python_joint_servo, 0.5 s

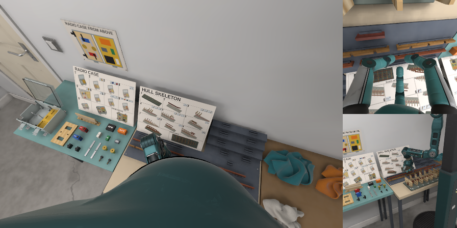R joints -29 -4 100 -16 -111 -19, 360 113 881, 36 13 -92, 60 72 34, 26, tips 0 -22 153, 18 10 153, -18 11 153. Torso joints 835. Base. Camera 98 11 1716, 52 9 -85, 16 -99 0
arm.servo_j([-0.508, -0.073, 1.744, -0.282, -1.944, -0.334])
arm.gripper.move(0.026)
arm.move_thumb(0.000, -0.022, 0.153)
arm.move_index(0.018, 0.010, 0.153)
arm.move_middle(-0.018, 0.011, 0.153)
torso.move(0.835)
base.move(0.000, 0.000, 0.000)

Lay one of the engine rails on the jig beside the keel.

arm.servo_j([-0.738, 0.229, 1.285, -0.580, -1.836, -0.982])
arm.move_thumb(0.000, -0.021, 0.153)
arm.move_index(0.018, 0.011, 0.153)
arm.move_middle(-0.019, 0.011, 0.153)
